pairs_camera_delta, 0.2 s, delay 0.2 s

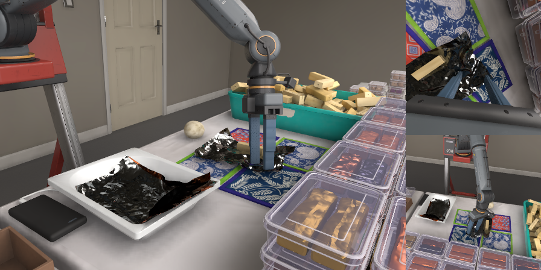R 145 66 784, 1 100 10, 26 9 -96, 67. Camera 352, 4 -94 -34

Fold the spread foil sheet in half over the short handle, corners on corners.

position x=+4 y=+11 z=-11 rotation rx=+8.6 ry=-0.4 rz=+2.2 grip=+18
